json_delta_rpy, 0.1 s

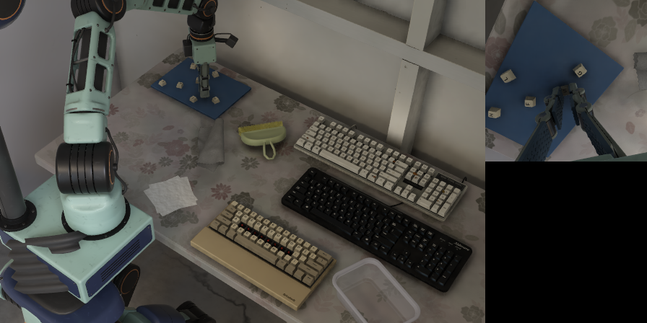R 596 161 35, 0 0 -100, -65 -76 0, 12. Base. Camera -599 -873 1332, 56 42 -71, 60 -80 0

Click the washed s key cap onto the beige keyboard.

{"arm": {"position": {"x": 0.0, "y": 0.0, "z": 3.0}, "grip": 0.00}}
